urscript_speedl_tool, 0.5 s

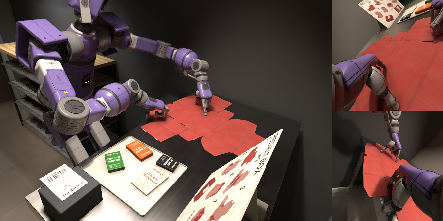R -9 558 878, 15 98 8, 96 -17 22, 23, tips 14 20 107, 17 72 107, 6 44 74, -10 40 66. L 213 546 979, 1 100 0, -27 0 96, 73, tips 14 13 123, 15 -106 123, 6 -43 74, -10 -40 66. Base. Camera 558, 3 50 86, 100 -5 0

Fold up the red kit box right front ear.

speedl(in_tool([0.003, 0.008, -0.034, -0.57, 0.28, 0.03]), a=5) # right
rq_move(201) # right
set_thumb([0.005, 0.003, 0.001]) # right
set_index([0.000, 0.000, 0.000]) # right
set_middle([0.000, 0.000, 0.000]) # right
set_ring([0.000, 0.000, 0.000]) # right
speedl(in_tool([0.000, 0.000, 0.000, 0.00, 0.00, 0.00]), a=5) # left
rq_move(99) # left
set_thumb([0.001, -0.002, 0.001]) # left
set_index([0.000, 0.000, 0.000]) # left
set_middle([0.000, 0.000, 0.000]) # left
set_ring([0.000, 0.000, 0.000]) # left
set_base([0.000, 0.000, 0.000])
